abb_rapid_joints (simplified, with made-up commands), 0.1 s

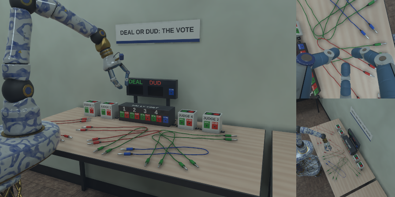R joints -4 5 -31 115 -22 46 -144, 412 -257 304, 10 -40 -91, -64 68 -37, 25, tips 0 -21 147, 18 10 147, -18 10 147. Torso joints 506. Base. Camera -569 -875 489, 88 43 -21, 44 -90 -2
MoveAbsJ [-4.2,5.0,-31.3,115.0,-22.0,46.5,-144.3], v10, fine, tool0;
g_MoveTo 25.1;
Set_thumb [0.0,-20.9,146.7];
Set_index [17.6,10.2,146.6];
Set_middle [-17.6,10.2,146.6];
Set_torso [505.8];
Set_base [0.0,0.0,0.0];

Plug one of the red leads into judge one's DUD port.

MoveAbsJ [-8.9,14.8,-23.7,116.1,-28.3,28.2,-149.2], v800, fine, tool0;
g_MoveTo 25.2;
Set_thumb [0.0,-20.8,146.7];
Set_index [17.9,10.4,146.7];
Set_middle [-17.9,10.4,146.7];
Set_base [-0.1,0.1,0.0];
